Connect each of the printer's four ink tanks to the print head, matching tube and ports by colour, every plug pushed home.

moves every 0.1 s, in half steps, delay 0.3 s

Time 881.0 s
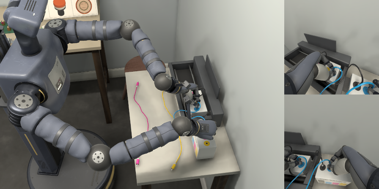C549 R556762432506585553599500490000t515539624i516556625m507544564r491541558l479541552e454733381 L552762463542585467438500422000t515462625i516447626m506455563r490459557l479460552e479708529

Rt501513496i502488496r500502499 L500504500t501486495i502515495
R500504500t501514495i502487495 L500506502t501485495
R498510500 L500510502i503516494
R498516498 L500518502
R500524498 L502526502
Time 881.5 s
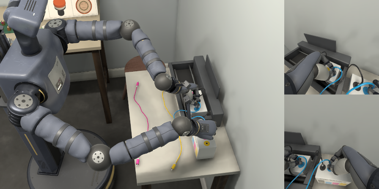C549 R556762432506585553599500490000t515540625i516556625m507545563r490543556l478542551e454734381 L553762463542585467438500422000t515462625i516447626m506455563r490457556l478458551e479708529

R502534498 L502534500
R502542500 L502540500
R504548498 L504546500
R504552496 L506546498e500510490
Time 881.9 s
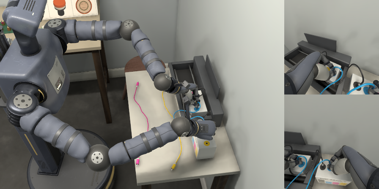C549 R556762432507584553599499490000t516540624i516556625m507545563r490543556l478542551e454734381 L552763464543584466438500422000t516463625i518448626m506455563r490457556l478458550e479709529

L504546498e500512492
hold
R504550494t499512496i502489497
Rt498508497i501493498m500499501r500499501l500500501
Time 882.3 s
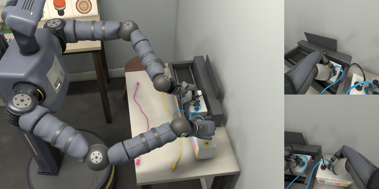C549 R556763433508584554599497490000t517539625i516555625m507545563r490543556l478542551e454735382 L552764464544583466438501422000t518462625i518448626m506455563r490457556l478458550e479710529

Rm500499503r500499502l501499502
R504542492r500499503l501499503
R504532490
R504526490m500500502r500499502
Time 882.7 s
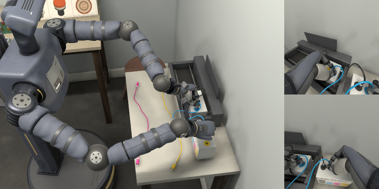C549 R556763433508584554599497490000t518539625i517555625m507545563r490543556l478542551e454735382 L552764464544583466438501422000t518462625i518447626m506455563r490457556l478458550e479710529

R504522490
R506530492
R506540496
R506548496
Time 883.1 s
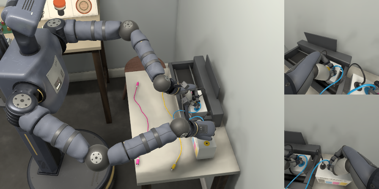C549 R555763432507584554599498490000t517539624i517555625m507544566r490542559l479541554e454735381 L552764464544583466438501422000t518462625i518448626m506455563r490457556l478458550e479710529

R506552496
R504550496
hold
hold
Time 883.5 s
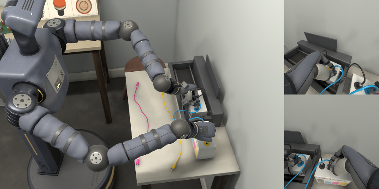C549 R556764431508584554599497490000t517539624i516555625m507544567r490541560l479541554e454736381 L552764464544583466438501422000t518462625i518447626m506455563r490457556l478458550e479710529

R504532498 L504530498
R504514498 L504514498
R502502498 L502502498
R502492498 L502494500
R500492498t499511497i501492497 L500494500
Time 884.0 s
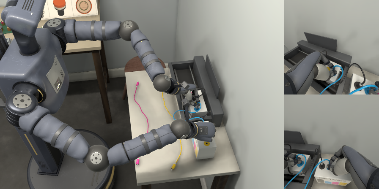C549 R556764431507584554599498490000t517539624i516555625m507544567r490541560l479541554e454736382 L552764464543584466438501422000t518462625i518447626m506455563r490457556l478458550e479710529

hold
R500494498t501513496i502490496m500500498r500501499l500500499
Rt501514495i502489496r500501498
Ri502488496
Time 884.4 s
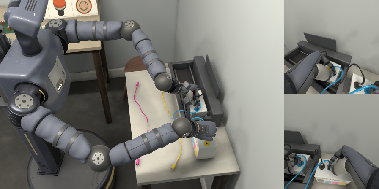C549 R556763431505585553599500490000t516538625i516555625m507544567r490541560l479541554e454735381 L553763464541585467438500422000t516462625i518448626m506455563r490457556l478458550e479709530

Rt500509497i501494498m500500501r500499501l500500501 Lt501491497i501509497m500500503r500501502l500501501
Rt500498499i500503500m499499505r500500502 Lt500501499i499496499m500501506r500502505l501501503
Rt500491500i499510500r500498506l501499506 Lt500509499i498488499m500503509r500504507l501502507
Rt500490500i499511500 Lt500510499i498486499m500501508r500502508l501501505
Rt500491500m500500502r500499505l500499504 Lt500509500i498488500m500500506l500501503
